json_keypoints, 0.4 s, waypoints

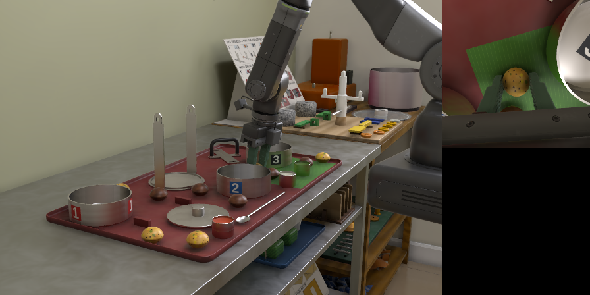R 527 9 22, 17 0 -99, 0 -100 0, 36. Base. Camera -274 1073 406, 63 -73 -24, -76 -65 0
{"arm": {"points": [506.9, 8.9, 140.1, 527.3, 36.8, 21.8, 527.4, -19.3, 21.9]}, "base": [0.0, 0.0, 0.000]}

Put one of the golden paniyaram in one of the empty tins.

{"arm": {"points": [508.5, 17.9, 180.3, 532.1, 42.9, 62.0, 525.3, -12.5, 62.1]}, "base": [0.1, -0.3, 0.000]}
